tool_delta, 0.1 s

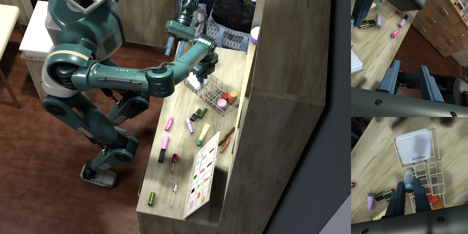R 119 1609 1148, 0 100 2, 72 -2 69, 16. L 3 1560 1223, -29 50 -82, -88 -48 1, 36. Base. Camera 1722, 1 86 52, 100 -1 0

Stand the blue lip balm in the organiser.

R500500502500500500484 L500500500 B500500500
